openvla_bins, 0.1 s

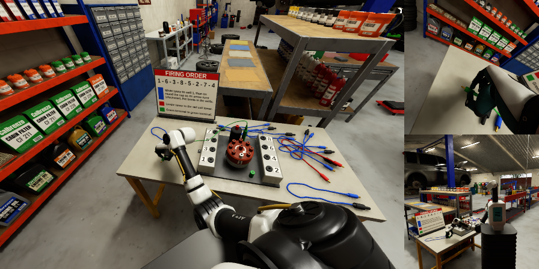R -201 126 735, -15 77 63, -90 -37 24, 2, tips 18 33 108, 19 55 108, 7 45 63, -10 43 56, -22 42 51. Base. Head -30 42. Camera 651, 1 -72 -69

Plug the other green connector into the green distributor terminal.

139 128 113 137 123 130 0 128 128 128 128 128 128 128 128 128 128 128 128 128 128 128 128 128 128 128 128
